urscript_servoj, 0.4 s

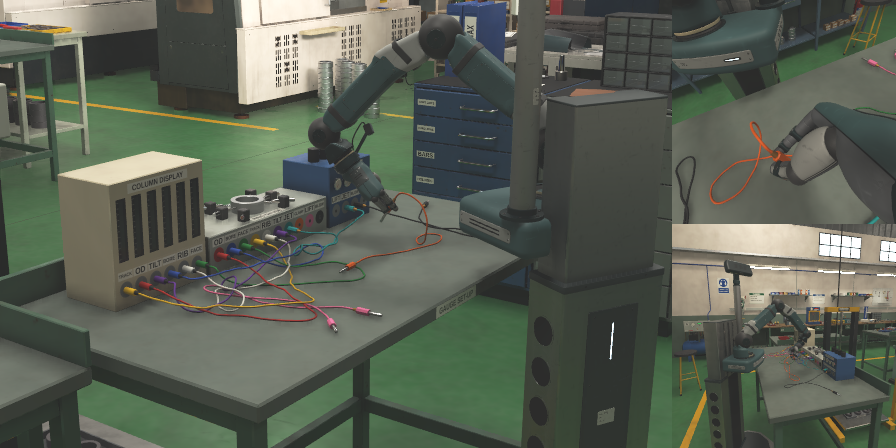R joints -43 43 93 84 -102, 356 230 107, 10 -72 -69, -91 21 -35, 1, tips 10 31 124, 17 49 125, 6 45 65. Torso joints 665. Base. Camera -1701 1440 767, 85 -44 -28, -46 -89 0
servoj([-0.7584, 0.7492, 1.6307, 1.4695, -1.7838])
rq_move(253)
set_thumb([0.010, 0.031, 0.124])
set_index([0.017, 0.049, 0.125])
set_middle([0.006, 0.045, 0.065])
set_torso([0.665])
set_base([0.000, 0.000, 0.0000])

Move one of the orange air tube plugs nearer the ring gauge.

servoj([-0.8051, 0.7311, 1.6726, 1.4727, -2.3073])
rq_move(255)
set_thumb([0.012, 0.037, 0.123])
set_index([0.018, 0.044, 0.123])
set_base([0.000, 0.000, -0.0005])
